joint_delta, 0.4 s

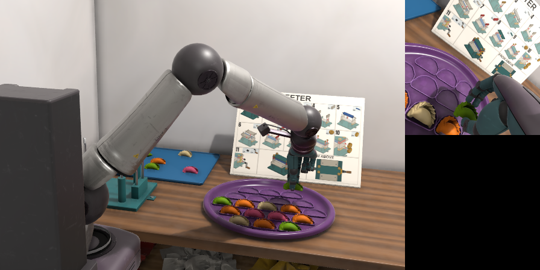R joints 71 42 27 77 18 43 -64, 487 -422 79, 0 1 -100, 100 -1 0, 26, tips 16 25 124, 24 66 125, 6 66 125, -10 41 61, -21 40 55. Torso joints 571. Base. Camera -701 -413 547, 94 20 -28, 22 -98 3

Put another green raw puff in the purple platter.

R526591492393485548443485t501505499i500497499m500499500r500500500l500500500 B500500500
